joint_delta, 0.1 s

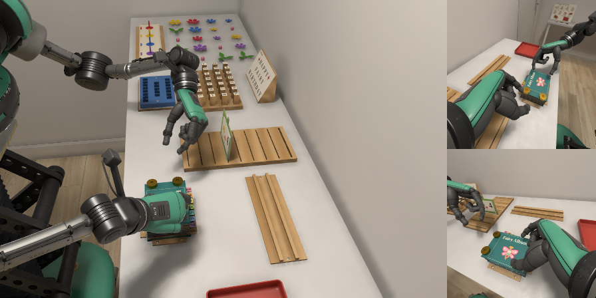R joints 27 82 -37 121 94 -27 32, 458 -190 86, -7 67 -74, 100 10 0, 39, tips 15 10 124, 15 84 125, 6 44 74, -10 40 66, -22 39 60. L joints 49 22 -34 92 82 -79 7, 480 -22 116, -50 -43 -75, -66 75 1, 20, tips 15 -22 124, 15 -71 125, 6 -43 74, -10 -40 66, -21 -39 59. Torso joints 223. Base. Camera 502 -804 719, 10 78 -62, 99 -11 2

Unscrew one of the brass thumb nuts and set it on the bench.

R500500500500501500500501t500500500i500500500m500500499r500499500l501500499 L518433481409513514439501t500500500i500500500m500500500r500500500l500500500 B500500500
